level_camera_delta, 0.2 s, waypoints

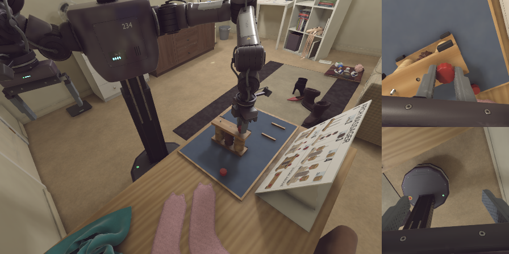R -404 265 397, 0 100 0, -90 0 -43, 110. L 163 508 520, 0 100 0, 24 0 -97, 26. Base. Camera 662, -6 68 73, 100 9 0

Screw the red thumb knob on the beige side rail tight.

R500500500 L499501500500551500474 B500500500
